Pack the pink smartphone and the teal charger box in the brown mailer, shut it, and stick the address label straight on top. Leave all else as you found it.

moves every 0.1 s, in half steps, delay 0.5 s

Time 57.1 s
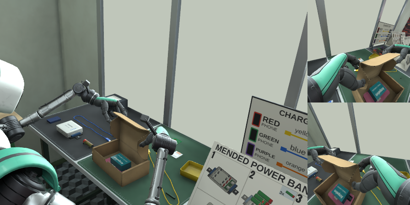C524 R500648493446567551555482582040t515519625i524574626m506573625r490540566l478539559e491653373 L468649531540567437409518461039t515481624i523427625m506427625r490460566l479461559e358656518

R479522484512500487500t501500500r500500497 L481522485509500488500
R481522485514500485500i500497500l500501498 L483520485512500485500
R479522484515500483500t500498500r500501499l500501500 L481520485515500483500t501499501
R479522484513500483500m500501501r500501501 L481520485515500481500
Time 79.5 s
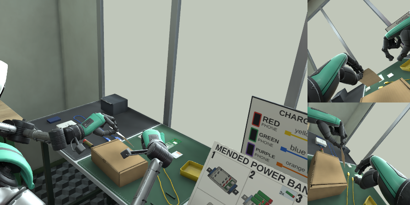C524 R500651484490581558487442580011t515535624i524561625m507560625r490540566l479539559e472654369 L468642499564557551455582464000t515461623i523451625m506450624r490457556l478458551e367661523

hold
R499500502
hold
R500500500
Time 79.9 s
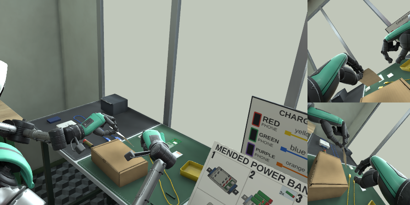C524 R500651484489581558485441579011t515535624i524560625m506561625r490540566l479539560e472655370 L468642499564557550455582464000t515461623i523451625m506450624r490457556l478458551e367661523

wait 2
L505516503500494500500
L511534507500490500500
L511540507500492500500
L507534504500494500500
L503528503
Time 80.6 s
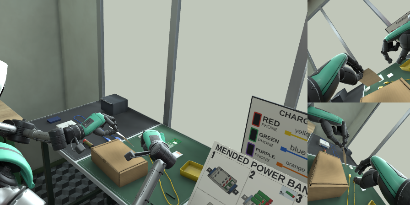C524 R500652485489581558485441580012t515533625i523561626m506561626r490540566l479539560e472655370 L468642499564558550455582464000t515461623i523451625m506450624r490457556l478458551e367661523

L500522500
L493518496
R497500503 L488518491e491502502
R486508521 L485522488
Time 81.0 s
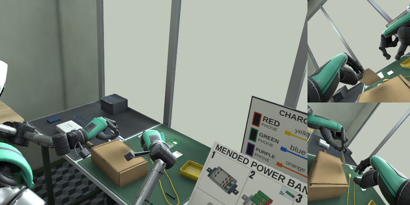C524 R500652485489581558485441580012t515533625i523561626m506561626r490540566l479539560e472655370 L470648500562558553457582462000t515461623i523451625m506450624r490457556l478458551e367663521

R472516542 L483526487
R459524560 L483530487
R453526568 L485530488t501489497i499505498m500504498
R452528570 L486532490
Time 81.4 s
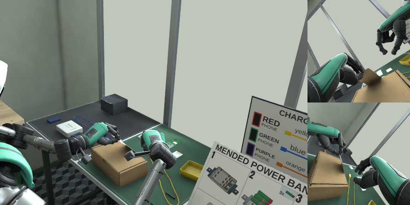C524 R500652485489581558485441580012t515533625i523561626m506561626r490540566l479539560e472655370 L470653500561558554457582461000t515461623i523451625m506450624r490457556l478458551e366665519

R456530565 L488532491
R466536549501500498500 L490534491
R477542533e491512518 L493532494m499506497e492504500
R488544515 L497520497
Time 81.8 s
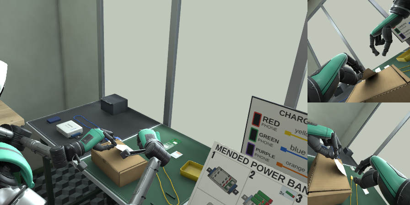C524 R495655493489581558485441580012t515533625i523561626m506561626r490540566l479539560e471657375 L466658498561558554457582461000t515461623i523451625m506450624r490457556l478458551e363667519

R495538505 L499508498
R500522500
Rt499495501
Rt499492502
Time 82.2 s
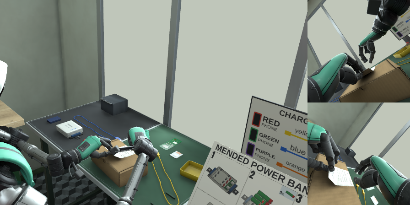C524 R486662506489581557485442580012t515533625i523561626m506561626r490540566l479539560e469660384 L464665496561558554457582461000t515460624i524450625m507449625r490457556l478458551e361669517

Rt499490503
Rt499488503 Lt501492497i499505498m499504498
Rt499487503 L502498501t500497499i500502499m500501499
R500512500t499485503 Lt500501500i500499500m500499500
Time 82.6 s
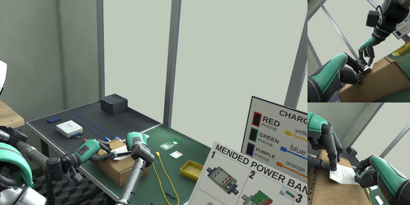C524 R484668508490581558485441579006t516539623i523561626m506561626r490540566l479539560e468662385 L463668495561557554457582461000t514461624i524450625m506449625r490457556l478458551e360669518

Rt499484504 L503496503t500501500i500498500
Rt499483504 L505494503499500502500t500502500i500498500m500498500
Rt499482504 L507492506491502512500t500503500i500497500m500497500
Rt499481504 L508494508482504522500t500506500i500493500m500492500r500501501l500501501
Rt499479504 L508496508476504529500t501508500i500492500r500501502
Rt499478504 L508498508476504529500t501507500r500502506l501502505
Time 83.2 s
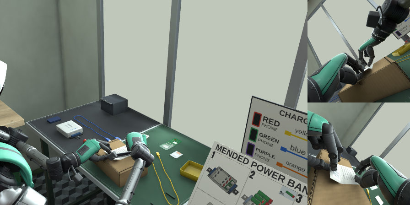C524 R484668508490581558485441579006t515539622i523561626m506561626r490540566l479539560e468662385 L463668495561558554457582461000t514462624i524449625m506448625r490457556l478458551e360669518

Rt499477504 L509498506476504529500t501506500r500501504l501501503e520488503
Rt499477503 L507500504474504528500t501504501r500501506l501501506e522486502
Rt499476503 L505498503474504528500m500499500r500501505
R501516498t499476503 L503498503476504527500l500501504
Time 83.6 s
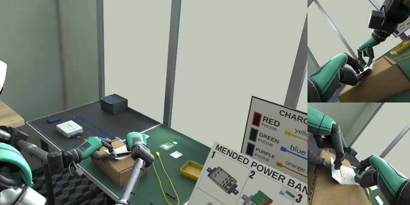C524 R484668508490580559485441579007t515539623i523561626m506561626r490540566l479539560e468662385 L464667496555568548448573456007t514466624i524444625m506443625r490457556l478459551e362668518

Rt499475503 L495498495485502517500t500500501
L485496486r500500501
Rt498474503 L481486485499500502500t500497499
Rt498473503 L488474491502502501500t500494499i499502500m500502500
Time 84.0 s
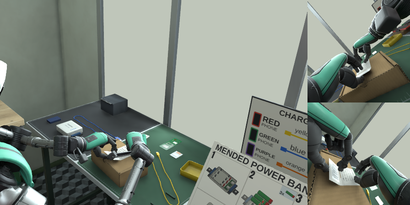C524 R484667509490580559485440579009t515537624i523561626m506561626r490540566l479539560e468662385 L465667497542584534435554447017t515472624i524440625m506440625r490459562l479460556e365667518

L514472516500510500500t500494499i499501500m500501500
Rt499472503 L543480542500520500500t500491498i499503499m500502499r500500498l500499498
Rt499471502 L556502556500522500500t499497500i500503500m500503500r499500500l501500500e487478527
L552524553500520500500i500501500m500501500
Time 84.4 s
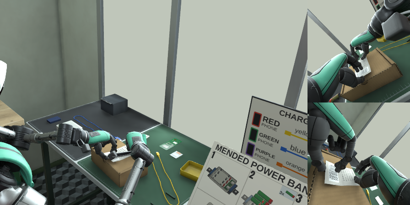C524 R484667509490580559485440579009t516536624i523561626m506561626r490540566l479539560e468662385 L463667495531592524428539443018t515472625i524439625m506439625r490460566l479461560e367666518

Rt499471502 L534538536500514500500t500496499i500502500m500502500r500500499l500500499
L513544514t500501500i500499500m500499500r500500501l500500501
Rt498470503 L495534495t501496499i500502500m500501500r501500500l500500499
Ri501502500 L483516485t500502501i500500501m500499501r500500501l500500501
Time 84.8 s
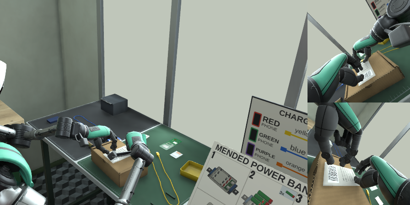C524 R484667509490580559485440579010t515536624i523561626m506561626r490540566l479539560e468662385 L467662499533592521423539450007t515464623i523442625m506441624r490460565l478461559e367663521

Rt498471503 L477512479t500503501i500501500m500501500
L475508479t500499500i499504498m500504498r500499498l500499498
L475508479t500508503i501500500m500500501r500500501l501500500
L476504481t499511504i501499500m500499501r500500501
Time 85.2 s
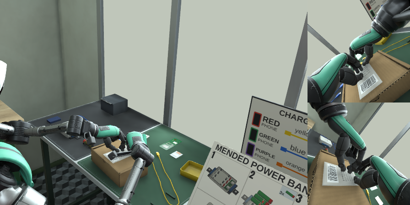C524 R484667509489580559485440579010t516535623i523559625m506561626r490540566l479539560e468662386 L472669505534592518419539456003t515462623i523443625m506444624r490460565l479461559e364663522

L485482488t499513505l500500501
L492458500t499516504i500497500m500497500e511484511
L488444524500500500500t500510502e500474523
R503516497 L474444545501500498500t500501499
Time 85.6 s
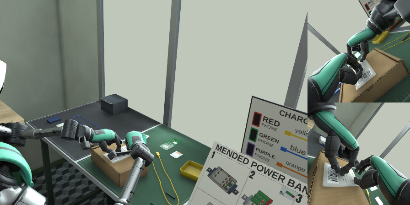C524 R484667509490580559485440579012t515533624i524561625m506561626r490540566l479539560e468662386 L467670500535592518419540457000t515454621i523445625m506445624r490460565l478460558e360665522

R503494495t498472502 L463454561501502498500t500500499i500496500m500496500
R505466489496502501500t498470501i500502500m500502500 L459462568501502498500t500498499i500498500m500498500
R513450466494510500500 L457468569503502497500t500503499i500494500m500494500
R520444439494516500500i500503500m500504500 L455468569t500501499i500497500m500498500
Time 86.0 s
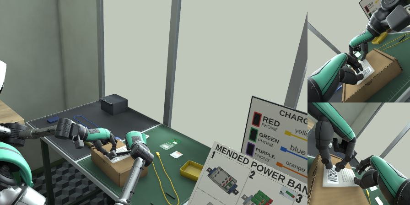C524 R484667509490580559485440579012t515533624i524561625m506561626r490540566l479539560e468662386 L464666499535592518419539457008t515466625i524443625m506443625r490460566l478461559e361664522

R526448418492522500500t501514499i500504500m500504500 L455466569501502496500t500506500i500493500m500493500e425462526
R528456408487526501500t502499500i500505500m500505500 L455468567501502496500t500503500i500498500m500498500e424458521
R531460405487528501500t502502500i499499499m500499498r500500498l500500499 L455470569t500507500i500493500m500493500e424456515
R531464405487528501500t501509499i500506500m500506500r499500500l501500500 L455468569501502498500t500503500i500498500m500498500
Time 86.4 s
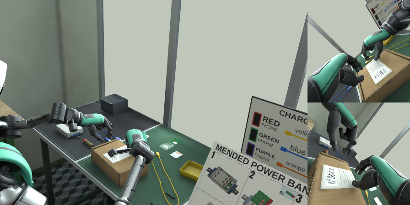C524 R485662507490581557487442580037t514510626i524562625m506562626r490540566l479539560e470659383 L456655512537591519419541458015t515469625i524439625m506439625r490460566l478461559e348658530

R531464405487528501500r500500501l501500500 L459470562501502496500t500507500i500494500m500493500
R531464407487526501500t500500499i500507501m500507501r500500501l500500501 L465476553i500496500
R528468416489524501500t500502499i500504500m500504500 L479486532
R522474431491520502500 Lm500499500
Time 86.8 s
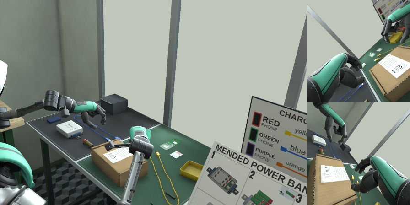C524 R490653492498585553499447585039t514512626i524566625m506566626r490540566l479539560e472654370 L448649525539590519420543459025t515473624i524433625m506433625r490460566l478461559e336651534

R515486460493512502500
R506496485
hold
hold
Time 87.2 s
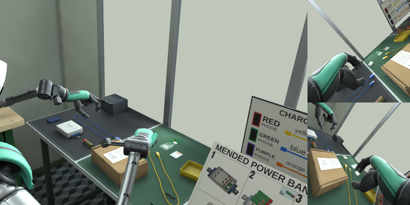C524 R498644469510589545519454587041t515516625i524572626m506573625r490540566l479539560e470641348 L438642539541589519420545460038t514480624i524427625m506426625r490460566l478461559e320641535

hold
hold
L501500498
R501498498
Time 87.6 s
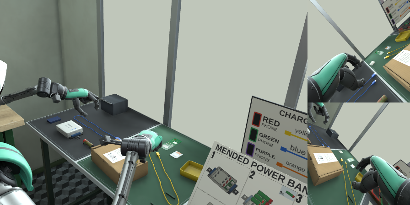C524 R500642462512591541526458587040t515519624i524574625m506574625r490540566l479539560e469637344 L438642540541589519420545460040t514481624i524426625m506425625r490460566l478461559e320641535

L501500498
hold
R500500500
hold
hold
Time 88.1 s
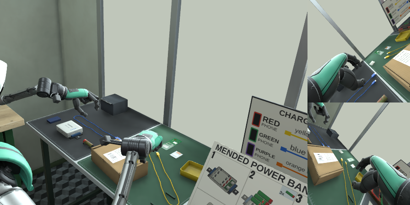C524 R500642462512591540526458587040t515519624i524574625m506574625r490540566l479539560e469637344 L438642540541589519420545460040t514481624i524426625m506425625r490460566l478461559e320641535

hold
hold
hold
hold
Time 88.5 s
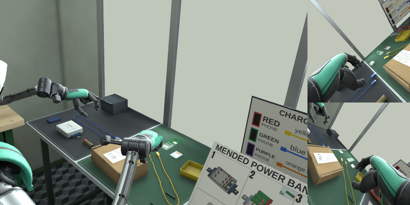C524 R500642461512591540526458587040t515519624i524574625m506574625r490540566l479539560e469637344 L438642539541589519420545460040t514481624i524426625m506425625r490460566l478461559e321641535

hold
hold
hold
hold
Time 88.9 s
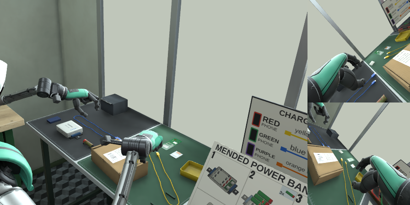C524 R500642461512591540526458587040t515519624i524574625m506574625r490540566l479539560e469637344 L438642539541589519420545460040t514481624i524426625m506425625r490460566l478461559e321641535

done
